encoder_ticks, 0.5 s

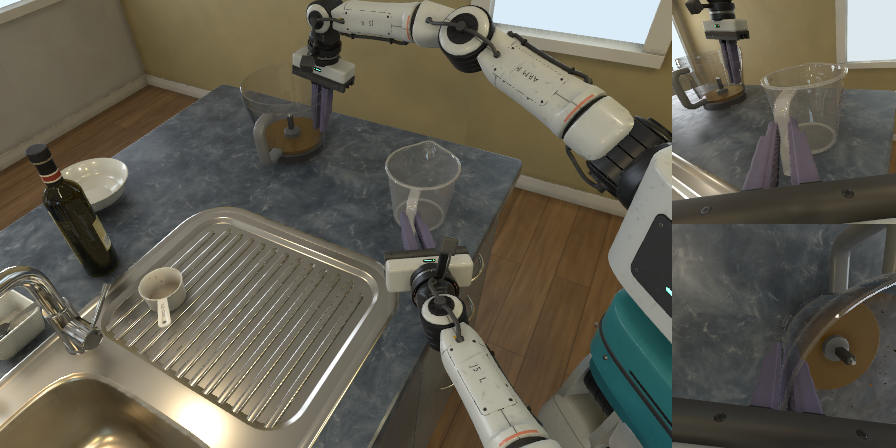R joints -49 116 9 30 -43 77 -94, 381 -781 85, 10 -10 -99, 70 -70 15, 8. L joints 75 -16 -102 73 -1 9 -103, 299 -405 88, -18 -97 -17, -98 18 -2, 11. Torso joints 383. Camera 547 196 689, -13 -72 -68, -97 24 -6
1485,3365,2146,2384,1555,2924,980,8,2904,1868,886,2878,2036,2149,876,11,383

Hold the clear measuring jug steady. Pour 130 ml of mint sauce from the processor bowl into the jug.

1508,3393,2145,2341,1563,2990,997,0,2903,1870,886,2882,2036,2148,876,0,383
